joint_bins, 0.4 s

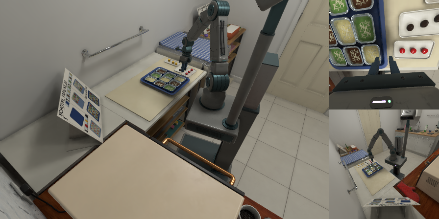R joints 61 25 16 121 -5 38 -30, 346 -294 93, 2 8 -100, -23 -97 -8, 27. Torso joints 499. Base. Camera 26 967 872, 25 -68 -69, -93 -38 3

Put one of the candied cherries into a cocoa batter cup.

131 139 116 112 115 126 123 63 128 128 128 128
